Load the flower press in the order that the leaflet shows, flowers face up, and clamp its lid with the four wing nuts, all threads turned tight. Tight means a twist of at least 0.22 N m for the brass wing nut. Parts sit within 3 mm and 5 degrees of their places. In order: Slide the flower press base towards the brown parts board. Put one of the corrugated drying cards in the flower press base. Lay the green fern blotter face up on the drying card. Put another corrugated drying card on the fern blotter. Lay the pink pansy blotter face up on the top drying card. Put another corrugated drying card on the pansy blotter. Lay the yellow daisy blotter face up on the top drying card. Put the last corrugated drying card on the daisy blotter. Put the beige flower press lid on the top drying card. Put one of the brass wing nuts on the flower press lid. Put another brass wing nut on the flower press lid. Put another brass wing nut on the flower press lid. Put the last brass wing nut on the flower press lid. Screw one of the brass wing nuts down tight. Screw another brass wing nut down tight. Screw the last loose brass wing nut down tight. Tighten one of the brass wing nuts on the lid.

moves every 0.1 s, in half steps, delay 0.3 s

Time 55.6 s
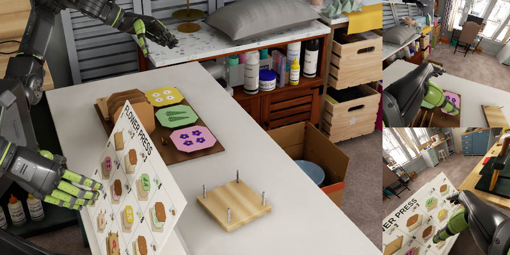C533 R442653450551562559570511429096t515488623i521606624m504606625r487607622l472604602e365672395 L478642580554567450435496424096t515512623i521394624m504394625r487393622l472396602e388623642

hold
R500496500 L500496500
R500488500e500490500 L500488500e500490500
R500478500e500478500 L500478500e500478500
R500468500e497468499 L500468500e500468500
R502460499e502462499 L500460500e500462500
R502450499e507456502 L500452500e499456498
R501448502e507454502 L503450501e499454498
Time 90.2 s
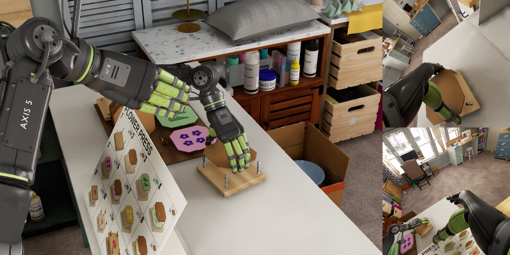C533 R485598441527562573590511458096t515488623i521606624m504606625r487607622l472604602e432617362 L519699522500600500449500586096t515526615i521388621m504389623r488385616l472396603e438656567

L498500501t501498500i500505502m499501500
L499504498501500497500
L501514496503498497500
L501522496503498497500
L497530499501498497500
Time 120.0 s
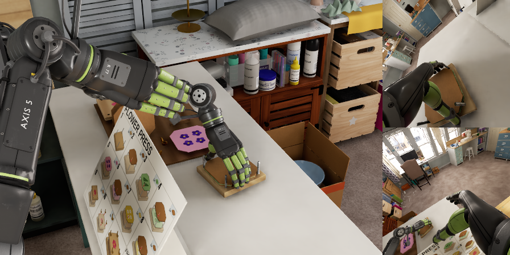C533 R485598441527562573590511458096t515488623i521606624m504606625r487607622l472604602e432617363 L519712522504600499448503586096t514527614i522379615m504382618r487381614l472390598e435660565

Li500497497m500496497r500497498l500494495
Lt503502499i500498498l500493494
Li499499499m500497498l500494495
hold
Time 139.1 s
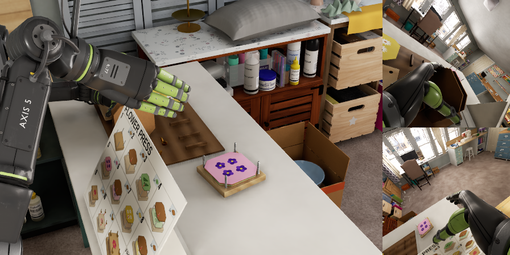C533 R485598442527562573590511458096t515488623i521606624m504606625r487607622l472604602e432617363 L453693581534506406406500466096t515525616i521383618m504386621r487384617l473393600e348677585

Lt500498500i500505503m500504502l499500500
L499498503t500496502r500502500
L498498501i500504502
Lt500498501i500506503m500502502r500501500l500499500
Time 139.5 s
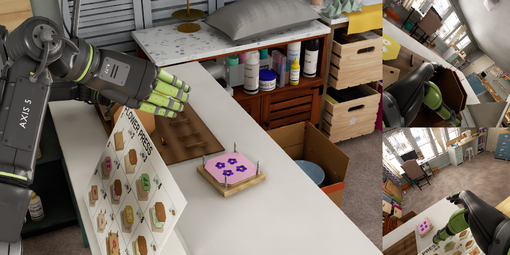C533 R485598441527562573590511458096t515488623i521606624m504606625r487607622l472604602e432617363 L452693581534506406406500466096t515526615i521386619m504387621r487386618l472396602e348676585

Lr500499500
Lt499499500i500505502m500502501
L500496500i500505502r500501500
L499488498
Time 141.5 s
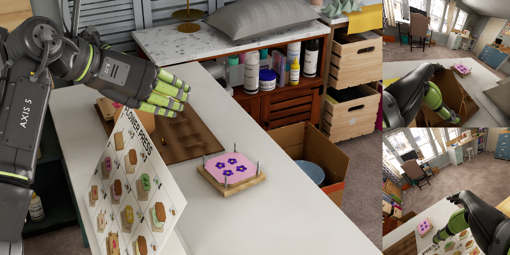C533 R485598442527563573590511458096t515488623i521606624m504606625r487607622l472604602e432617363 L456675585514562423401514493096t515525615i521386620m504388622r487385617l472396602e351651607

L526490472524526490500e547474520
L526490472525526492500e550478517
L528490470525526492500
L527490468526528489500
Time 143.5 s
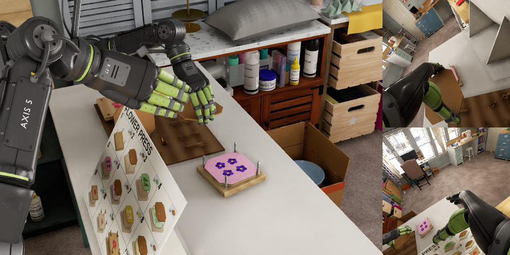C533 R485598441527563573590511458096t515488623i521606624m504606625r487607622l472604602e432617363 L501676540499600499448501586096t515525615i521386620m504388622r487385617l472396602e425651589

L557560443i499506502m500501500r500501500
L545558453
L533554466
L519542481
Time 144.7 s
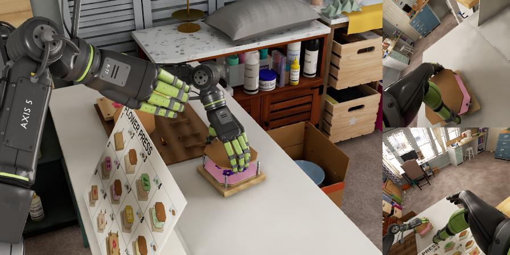C533 R485598441527562573590511458096t515488623i521606624m504606625r487607622l472604602e432617363 L519698521500600500450500587096t515525615i521387620m504388622r487386617l472396602e438655567

L497498503
L495496504
hold
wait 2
L498502501499498498500
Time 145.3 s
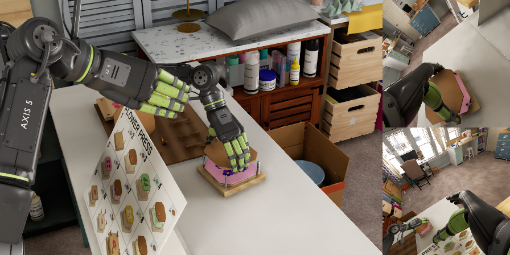C533 R485598441527562573590511458096t515488623i521606624m504606625r487607622l472604602e432617363 L519698522500600500450500587096t515525615i521387620m504388622r487386617l472396602e438655567

L499508503
L497516503499498496500
L497524503499498496500
L497532503499498496500e494508500
L499536503
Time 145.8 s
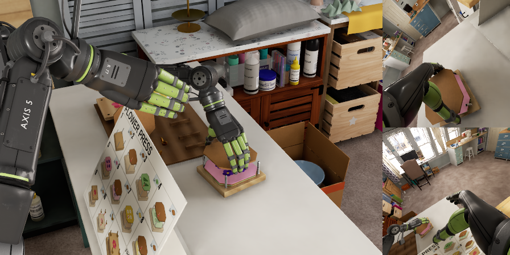C533 R485598441527562573590511458096t515488623i521606624m504606625r487607622l472604602e432617363 L519700522502600500449501586096t515525615i521387620m504388622r487386617l472396602e437656568

L499532503
L498526501
L496516501
L496510501i501505502r500499500
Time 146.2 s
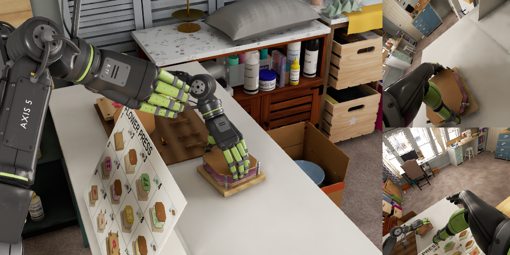C533 R485598441527562573590511458096t515488623i521606624m504606625r487607622l472604602e432617362 L519707522503600499448502585096t515525615i521386620m504388622r487386617l472396602e436658567

hold
hold
hold
L497500503502500499500i500503501m500501500
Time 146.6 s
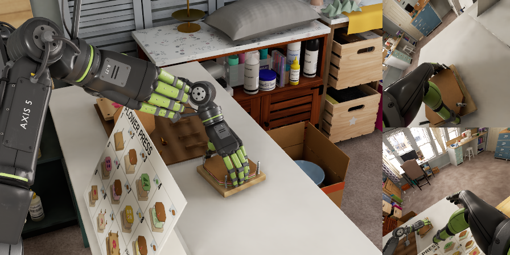C533 R485598441527562573590511458096t515488623i521606624m504606625r487607622l472604602e432617362 L519710522503600499448503585096t515525615i522387620m504387622r487385617l472396602e436659566

L497502503t499500500i499500500m500501500
L497502503501498497500t499502499i500498499m500498499r500498498l500498498
Lt499504497i500496497m500496497r500495497l500496497
L499500503500500500500t500504498l500495497
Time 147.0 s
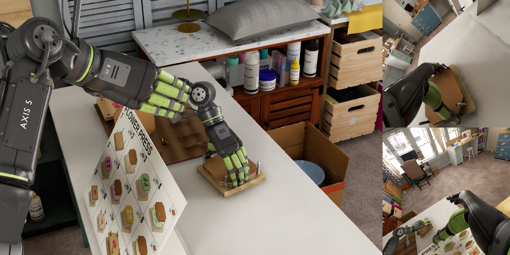C533 R485598441527562573590511458096t515488623i521606624m504606625r487607622l472604602e432617362 L519710522504600500448502585096t515525615i522386619m504386621r487385617l472396602e435659566

Lt501503498r500497498
Lt501499501i500497498m500495497r500497498l500491493
Lt501498501r500498498l500492493
Lm500497498
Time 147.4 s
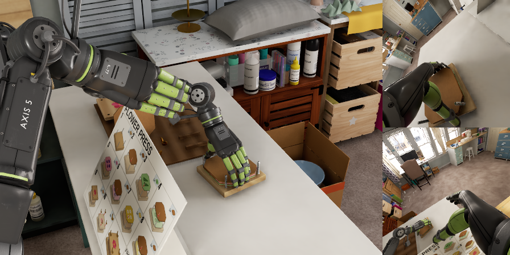C533 R485598441527562573590511458096t515488623i521606624m504606625r487607622l472604602e432617363 L519711522504600500448502585096t515530613i522382616m504382619r487380614l472390599e435659566

Li499499499
L496496501
L498486501
L498474501
L496452501
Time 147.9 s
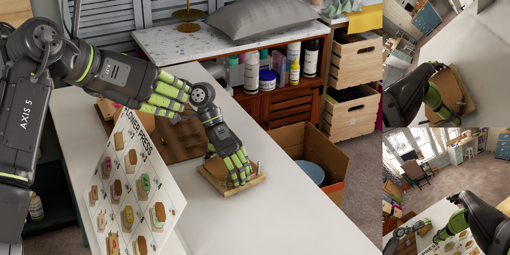C533 R485598441527562573590511458096t515488623i521606624m504606625r487607622l472604602e432617362 L519711522504600500448502585096t515527614i521379615m504379616r487378612l472384594e435659566

L496436506498498501500
L492430520498494501500
L482438535498488501500
L474458560498480501500
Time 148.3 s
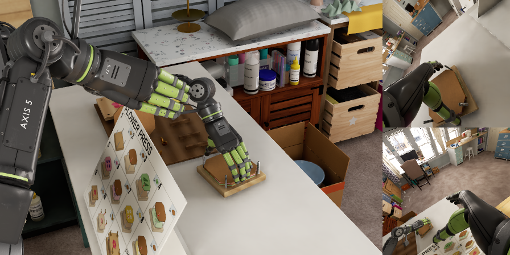C533 R485598441527562573590511458096t515488623i521606624m504606625r487607622l472604602e432617362 L519702522504600500447502585096t515527614i521379614m504379616r487378612l472384594e435657569

L466478579498474501500
L461490591498468501500
L459496596500466500500
L459498596500466500500
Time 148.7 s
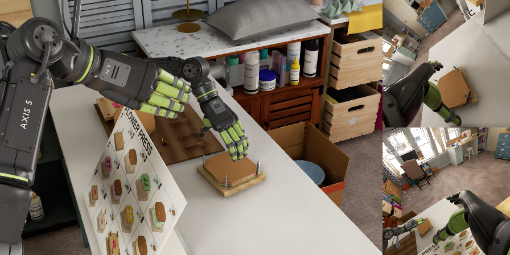C533 R485598441527562574590511458096t515488623i521606624m504606625r487607622l472604602e432617362 L515693532504600500438503579096t515527614i521379614m504379616r487378612l472384594e429657580

L459498596498466501500
L459498598499466503500
L460498600499466503500
L459500598500466500500
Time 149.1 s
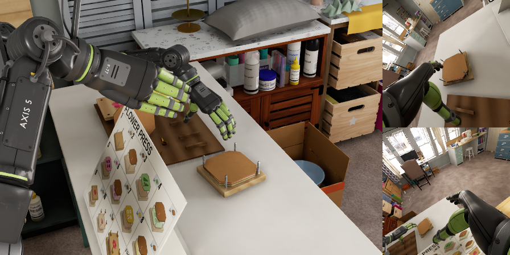C533 R485598441527562573590511458096t515488623i521606624m504606625r487607622l472604602e432617362 L507692552504600500420503560096t515527614i521379614m504379616r487378612l472384594e415658594

L457500599500466500500e437480545
L459498598500466500500
L459498598498466501500
L459498596498466501500
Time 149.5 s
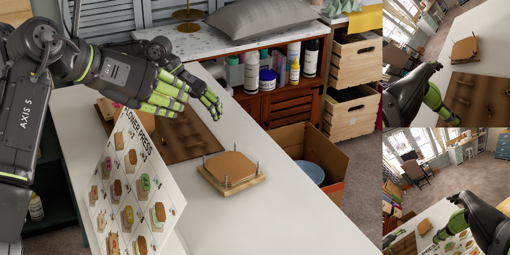C533 R485598441527562573590511458096t515488623i521606624m504606625r487607622l472604602e432617362 L499692574503600500407503538096t515527614i521379614m504379616r487378612l472384594e401655604

L459498596500466500500
L459498598500466500500
L459498598500466500500
L459498598501466502500
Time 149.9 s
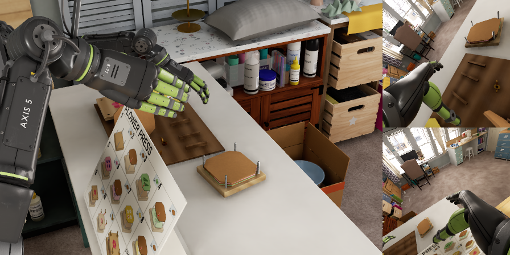C533 R485598442527562573590511458096t515488623i521606624m504606625r487607622l472604602e432617363 L489692598503600500400503509096t515527614i521379614m504379616r487378612l472384594e388650610

L461498596501466502500
L463504591500468500500
L466512579500470500500
L474522560500478500500
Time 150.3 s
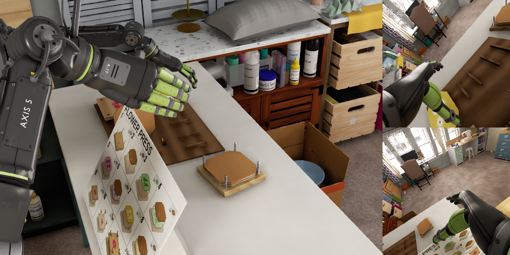C533 R485598442527562573590511458096t515488623i521606624m504606625r487607622l472604602e432617363 L481693619502600500401502484096t515527614i521379614m504379616r487378612l472384594e379644614

L482530540500486500500
L490532520
L496524506502498499500
L497512499
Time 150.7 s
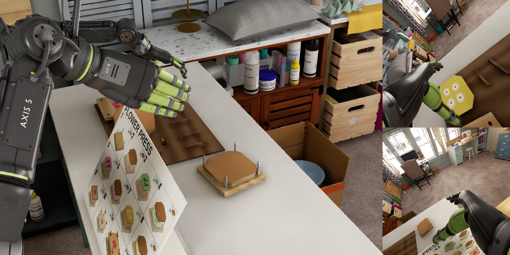C533 R485598442527563573590511458096t515488623i521606624m504606625r487607622l472604602e432617363 L475697632502600500405502468096t515527614i521379614m504379616r487378612l472384594e376642615

hold
hold
hold
L497498499
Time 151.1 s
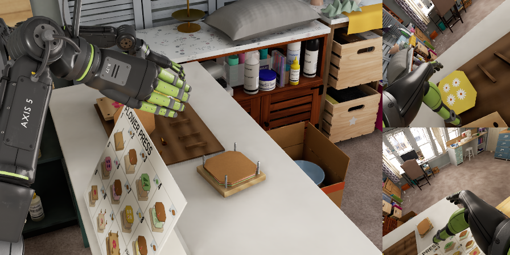C533 R485598442527563573590511458096t515488623i521606624m504606625r487607622l472604602e432617363 L475701634502600500406502466096t515527614i521379614m504379616r487378612l472384594e376644614

hold
L499500498
L499506498
L499518498501498502500
L501530496
L503534495500498500500
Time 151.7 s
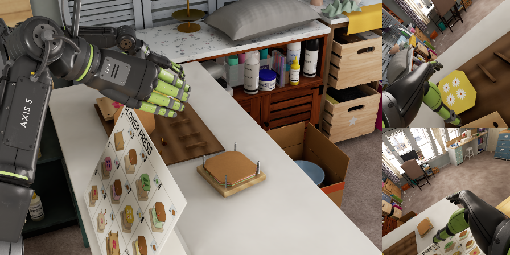C533 R485598442527563573590511458096t515488623i521606624m504606625r487607622l472604602e432617363 L475702634502600500406502466096t515527614i521379614m504379616r487378612l472384594e376644614

L501536497
L499534498
L499524498
L499514498
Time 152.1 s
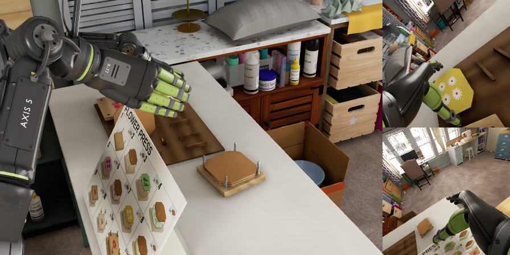C533 R485598442527563573590511458096t515488623i521606624m504606625r487607622l472604602e432617363 L475710633501600500406501465096t515527614i521379614m504379616r487378612l472384594e378648612

L497506499
L497502499
hold
L499498498
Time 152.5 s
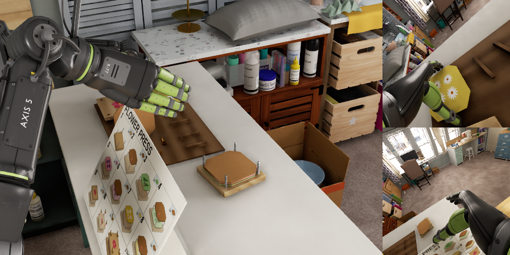C533 R485598442527563573590511458096t515488623i521606624m504606625r487607622l472604602e432617363 L476714633501600500406502465096t515527614i521379614m504379616r487378612l472384594e379650611

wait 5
L499498498
hold
hold
L499496498
Lt500497502i500505503m500506503r500505504l500505504
Lt500495504m500506504
L497498499t500495503i500504503r500505504l499504503
Lt500498501i500501501m500504503r500505503l499500500
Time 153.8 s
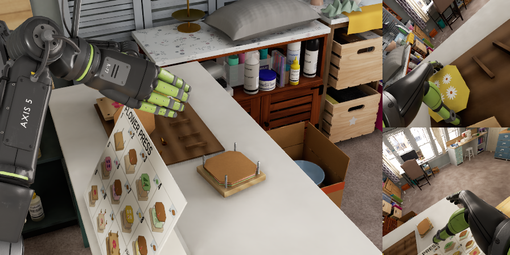C533 R485598442527563573590511458096t515488623i521606624m504606625r487607622l472604602e432617363 L476714633501600500406502465096t515527614i521380615m504380617r487379613l472386595e379651611

Lt500500499i500499500m500500499
L497498499t500497501i500502501m500501500r500502501
Li500501500r500502501
L497496499t500495502i500503501m500502501l499500500
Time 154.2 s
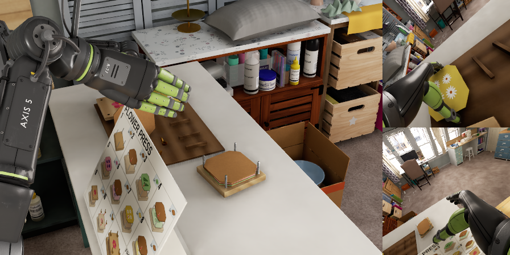C533 R485598442527563573590511458096t515488623i521606624m504606625r487607622l472604602e432617363 L476714633502600500406502465096t515524616i521383617m504384620r487385617l472392600e379651611

Lm500503501
Lt499498501i500504502r501503501
Lr501504501l500499499
L500496500
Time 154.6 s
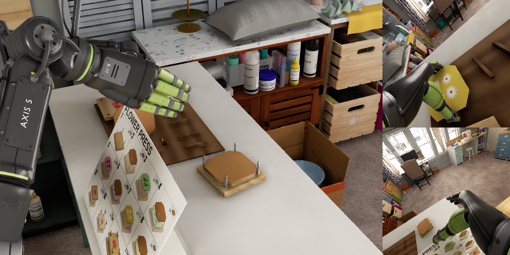C533 R485598442527563573590511458096t515488623i521606624m504606625r487607622l472604602e432617363 L476714633501600500406502465096t516521618i521383617m504385620r487385617l472393601e378650611

L498486501t498498501m500502501r500502501
L497474499
L500454494502502499500
L505440484500506500500
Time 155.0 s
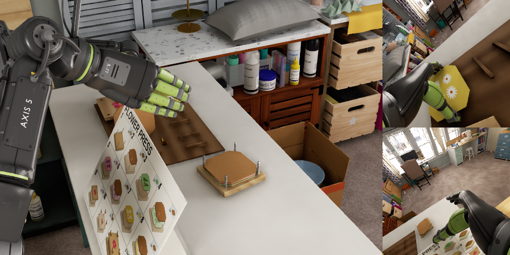C533 R485598442527563573590511458096t515488623i521606624m504606625r487607622l472604602e432617363 L476714633501600500406501465096t516522618i521384618m504386620r488386617l472395602e378650611

L514440466500512500500
L522452446500518500500
L531470424500526500500
L537484409499534503500
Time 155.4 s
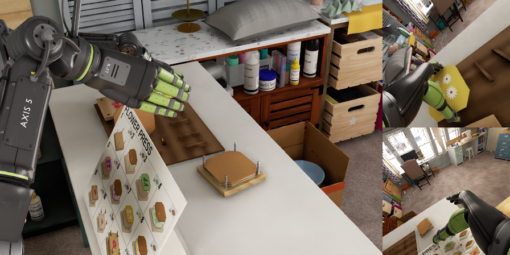C533 R485598442527563573590511458096t515488623i521606624m504606625r487607622l472604602e432617363 L476704631502600501405502468096t515522618i521384618m504386621r487385618l473395602e378646613

L541490402499536503500t500498500m500501500r500503501
L543492401500536500500
L543492401500536500500
L542492399500536500500e554518478
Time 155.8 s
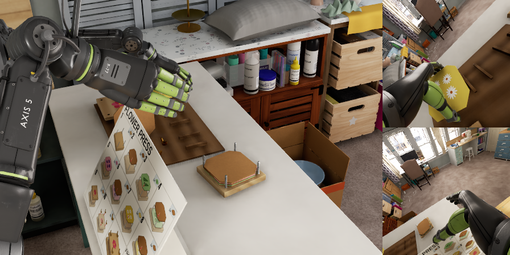C533 R485598442527563573590511458096t515488623i521606624m504606625r487607622l472604602e432617363 L485698612501600501400501492096t515522618i521384618m504386621r487385618l473395602e384649611

L540492400500536500500
L541494402500536500500
L541494402498536501500
L543492401498536501500
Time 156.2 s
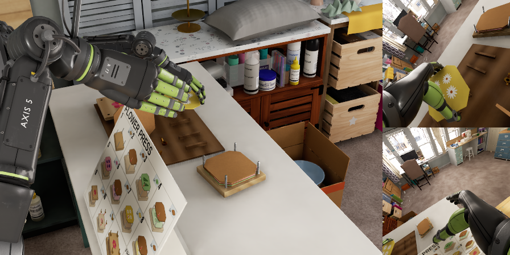C533 R485598442527563573590511458096t515488623i521606624m504606625r487607622l472604602e432617363 L493697593501600501401501515096t517521617i521384618m504385620r487385618l473395602e395654606

L543492403500536500500t497499500r500504501
L541492404500536500500
L541492404500534500500
L541492402500534500500r501503501
